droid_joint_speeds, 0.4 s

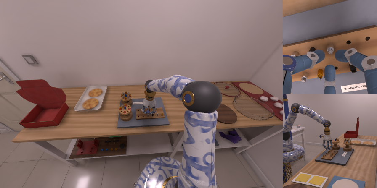R joints -4 28 24 99 -14 54 -26, 495 179 88, 1 1 -100, 51 86 1, 19, tips 0 -18 146, 15 9 146, -15 9 146. Torso joints 513. Base. Camera 23 163 685, 74 11 -66, 15 -99 0

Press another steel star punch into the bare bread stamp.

[-0.03, 0.10, -0.04, 0.07, -0.06, -0.17, 0.04, 0.87, 0.000, 0.000, 0.000, 0.000, 0.000, 0.000, 0.003, -0.001, 0.000, 0.000, 0.000, 0.000, 0.000]
